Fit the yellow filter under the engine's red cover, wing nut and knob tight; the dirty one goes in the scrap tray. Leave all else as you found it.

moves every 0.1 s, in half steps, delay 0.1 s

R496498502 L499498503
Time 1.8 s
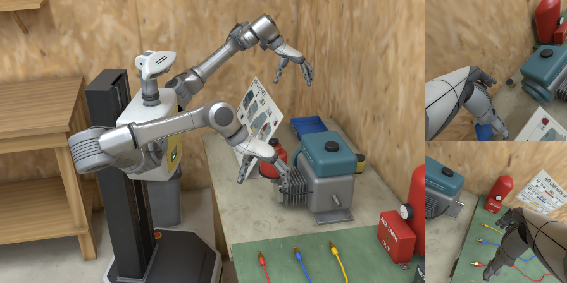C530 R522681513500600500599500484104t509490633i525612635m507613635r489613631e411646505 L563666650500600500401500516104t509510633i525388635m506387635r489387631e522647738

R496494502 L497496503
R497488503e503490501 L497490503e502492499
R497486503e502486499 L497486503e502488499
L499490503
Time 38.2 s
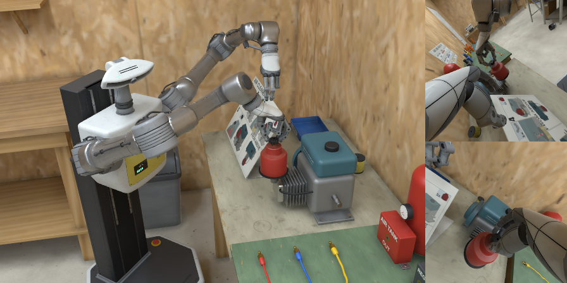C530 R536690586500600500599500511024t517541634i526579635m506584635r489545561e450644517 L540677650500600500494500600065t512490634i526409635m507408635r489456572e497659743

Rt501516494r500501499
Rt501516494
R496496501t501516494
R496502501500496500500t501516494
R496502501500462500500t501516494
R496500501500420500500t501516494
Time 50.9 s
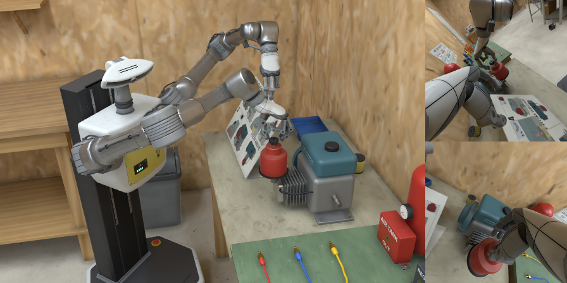C530 R542691591500600500600500491033t514525634i526574635m507575635r489543571e456643526 L540677651500600500494500600065t512490634i526409635m507408635r489456572e497659743

R481500432t501506500e469502455
R462500456t502512499
R452498502
R457496542t500501500
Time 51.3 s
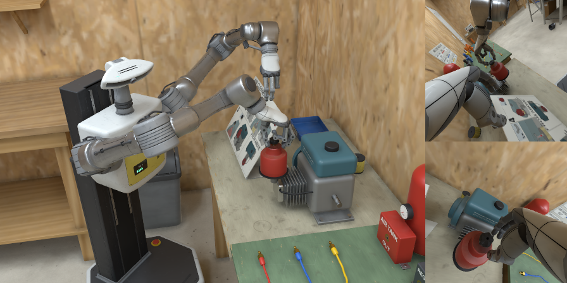C530 R539691579500600501600500491035t514525634i526576635m507576635r489543571e450644517 L540677650500600500495500600065t512490634i526409635m507408635r489456572e497659742

R484496564t500499500
R509500569i500489499
R529502547i499488498
R541498507i500497500m500491498
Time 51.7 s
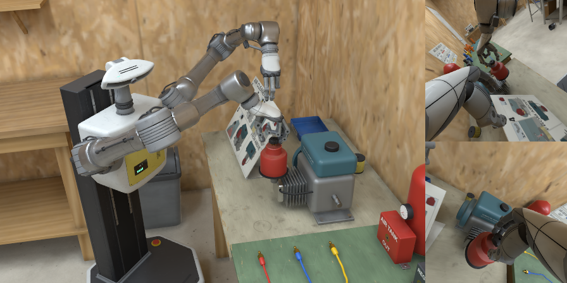C530 R537691590500600500600500490038t514526634i526578636m507583637r489543571e453642523 L540677650500600500494500600065t512490634i526409635m507408635r489456572e497659743

R534498461500500500500i500501500m500498499e506512497
R515500435e487508470
R485498436m500501500
R466502452t502513499
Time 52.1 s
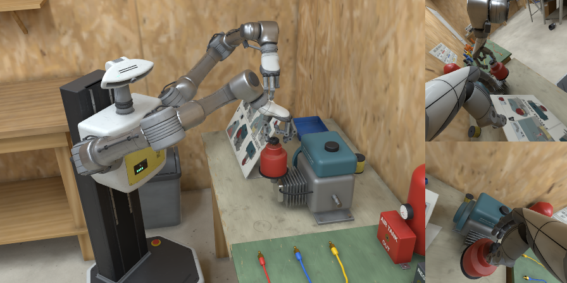C530 R543691586499600500600501491045t513514635i526576635m507575635r489543571e454644523 L539676651500600500494500600065t512490634i526409635m507408635r489456572e497659742

R472500477
Rt500501500
hold
hold
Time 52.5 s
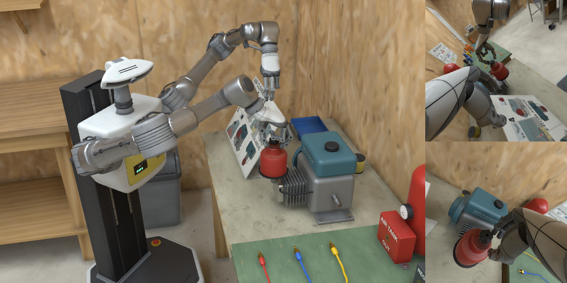C530 R538691579500600500600500491033t515527634i526576635m507576635r489543571e450644517 L540677650500600500494500600065t512490634i526409635m507408635r489456572e497659743

R500500523
R503500542
R501498535
hold
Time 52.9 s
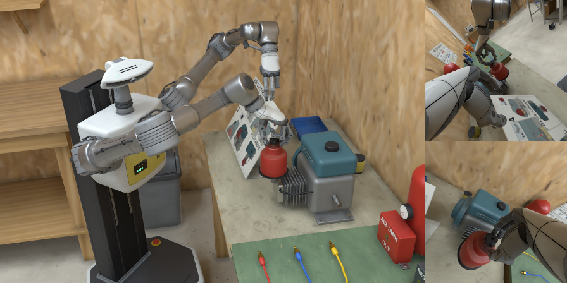C530 R539691584500600500600500491034t515526634i526576635m507576635r489543571e452643521 L540677650500600500494500600065t512490634i526409635m507408635r489456572e497659742

R497498500
R497498497
hold
hold
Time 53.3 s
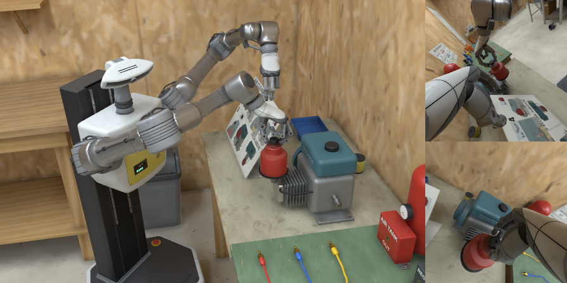C530 R539691585500600500600500491034t515526634i526576635m507576635r489543571e453643522 L540677650500600500494500600065t512490634i526409635m507408635r489456572e497659742

hold
hold
hold
hold
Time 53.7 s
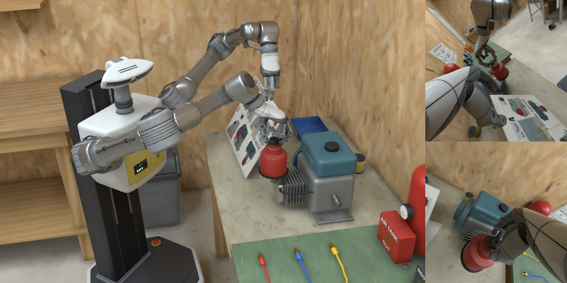C530 R539691586500600500600500491034t514526634i526576635m507576635r489543571e453643522 L540677651500600500494500600065t512490634i526409635m507408635r489456572e497659743

Rt501503500i500497500m500497500
Rt501504500i500496500m500496500
Rt500501500i500496500m500496500
Rt500499500i500496500m500496500
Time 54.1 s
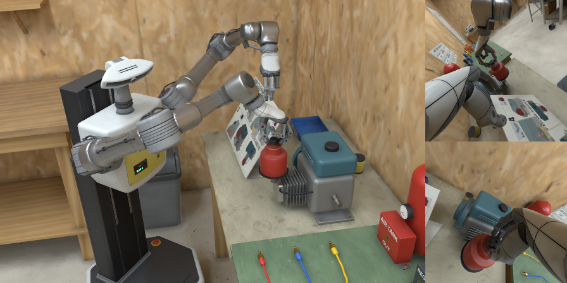C530 R539691586500600500600500491030t515527634i526573635m507573635r489543571e453643522 L540677650500600500494500600065t512490634i526409635m507408635r489456572e497659743

Ri500496500m500501500
Ri500496500
Ri500496500
Rt500506499i500499499m500497499
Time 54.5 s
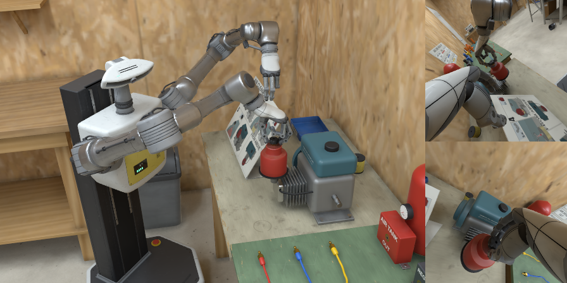C530 R539691586500600500600500491030t514525634i526569635m507573635r489543571e453643522 L540677650500600500494500600065t512490634i526409635m507408635r489456572e497659743

Rt501509498i499498499m500495499r500500497
Rt501509498
R496496499500484500500t500508498i499496499m500496499r500500497
R497496500500462500500t500509498i499494498m500495498r500500497
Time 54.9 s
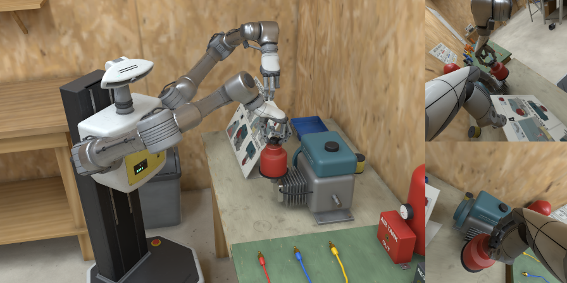C530 R539691586500600500600500491027t515528634i526570635m507572635r489543569e453643522 L540677650500600500494500600065t512490634i526409635m507408635r489456572e497659743

R499496499501464499500t500511498i499493498m500494498r500500497
R497496497t501513497i499493498m500493498r500500497
R497492500500496500500t501515496i499493498r500501497e497496503
R497490500t500512498i499495499m499495499r500501497
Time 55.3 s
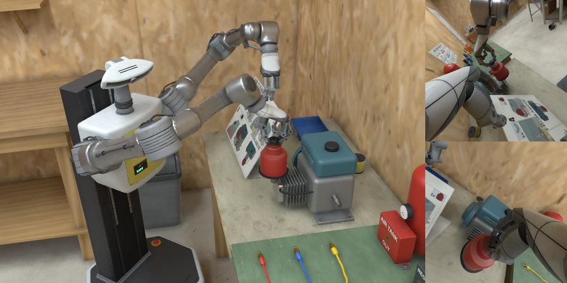C530 R539691585500600500599500511026t515527634i526569635m507571635r489543565e452647518 L540677650500600500494500600065t512490634i526409635m507408635r489456572e497659742

Rt500511498r500501497
R496496499t500511498m500495498r500501498
Rt500511498
Rt500511498r500502499
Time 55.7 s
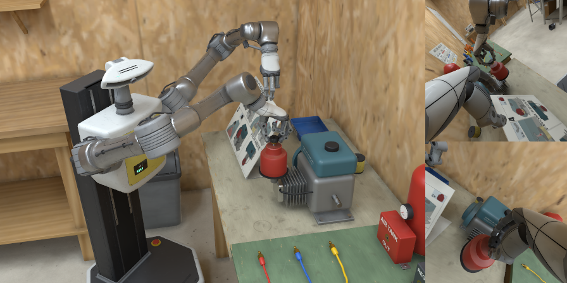C530 R539690586500600500599500512026t515528634i525569635m506571635r489545561e452645518 L540677651500600500494500600065t512490634i526409635m507408635r489456572e497659742

R497496500t500511497
R497478500t500511497
R497452497500498500500t500511497
R500452480500488500500t500511497 L496498487
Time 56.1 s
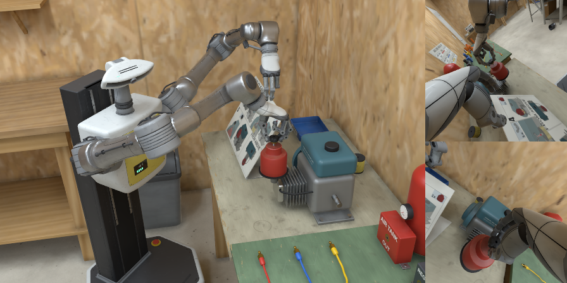C530 R539688586500600500599500512026t515528634i525569635m507571635r489547560e451645519 L540677650500600500494500600065t512490634i526409635m507408635r489456572e497659742

R502472459501474499500t500510497 L496500470
R505492445501466499500t500511497 L498502441
R506502441500462500500t500513497i499493498m500494498 L499504414
R506506443500462500500t500515497m499493498 L498506404
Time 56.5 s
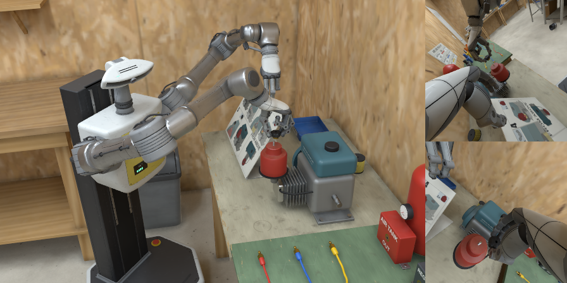C530 R540682578500600500596500528026t515528633i525569635m507571635r489547560e449647514 L540677644500600500494500600065t512490634i526409635m507408635r489456572e500657739

R506504446500464500500t500516496i499492497m499492497 L498506401
R505504448500462500500t500515496 L496506400e547470434
R503504446500462500500t500515496i499492498 L495506398e544468428
R505504445500464500500t500515496i499493498 L497504397e543472424
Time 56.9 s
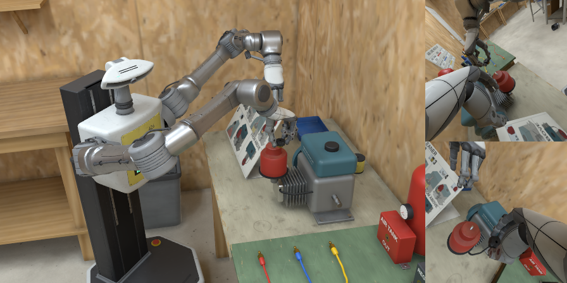C530 R542683566500600500584500554026t515528634i526569635m506571635r489547560e449655508 L540679622499600501495499600065t512490634i526409635m507408635r489456572e510650726

R505506445500464500500t500515496 L497504397e542476420
R506508446499462501500t500515496 L497508400e537478418
R505508445499462501500t500515496 L498508401
R506522446500464500500t500515496 L498522415
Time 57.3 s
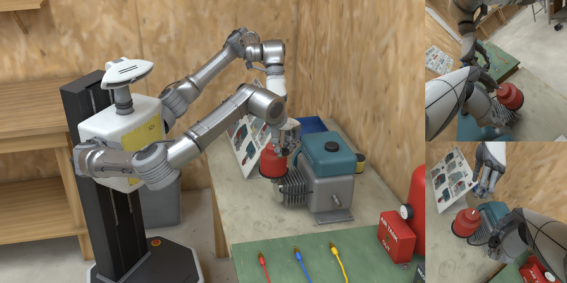C530 R543685554500600500565500576026t515528634i526569635m506571635r489547560e451661507 L539680600499600501495499600065t512490634i526409635m507408635r489456572e519644709

R505544448500464500500t499515496 L496542436
R503566458499472501500t499515496 L497554463
R502580473499482501500t499515496e511544497 L497558486
R499586487499490499500t499514496e504546487 L496554499
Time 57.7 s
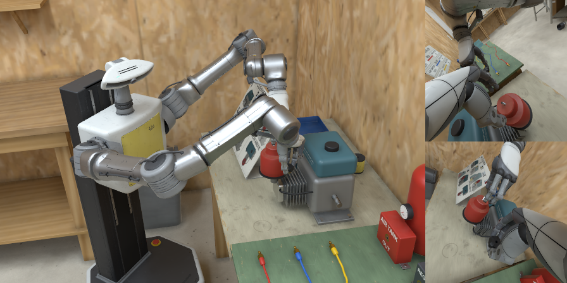C530 R545694543500600501544499590026t515528634i526569635m506571635r489547560e455670508 L539688586500600501495499600065t512490634i526409635m507408635r489456572e524644697

R497588494499496499500t498510498i499495499m501495498e499550484 L496546501
R497588497t498510498e502554487 L496528501
R496588499t498510498e503552489 L499510501
R497588500500500500500t499511498e500552492 L497500500
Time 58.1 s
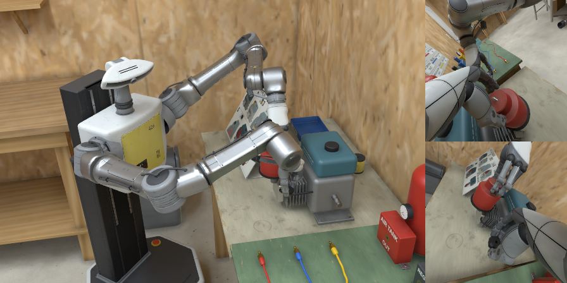C530 R545714541500600500540500592026t515527634i526569635m507571635r489547560e454680504 L539698586500600500494500600065t512490634i526409635m507408635r489456572e525647698

R497588500t499512497e500554494
R497588500t499511498e499550496
R497588500t498511498
R497586500t499512497
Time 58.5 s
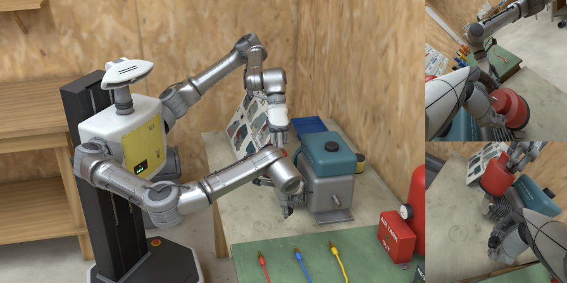C530 R545734541499600500540500592026t515527634i526569635m507571635r489547560e453691502 L539699586500600500494500600065t512490634i526409635m507408635r489456572e525647698

R496588501t498511497
R497566500t498511497
R497544500t498511498
R497520500t498511498
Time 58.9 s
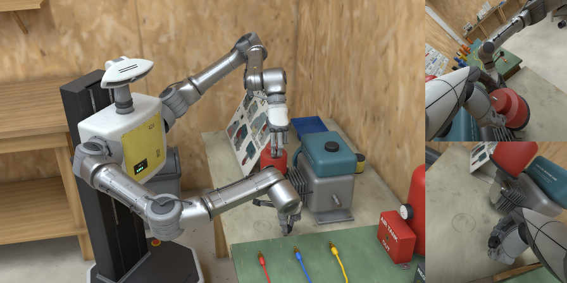C530 R545752541499600500540500592026t515527634i526569635m507571635r489547560e453701502 L539699586500600500494500600065t512490634i526409635m507408635r489456572e526647698

R497506500t498511498 L497498500
R497498500t498511497
Rt498511497
Rt498511497
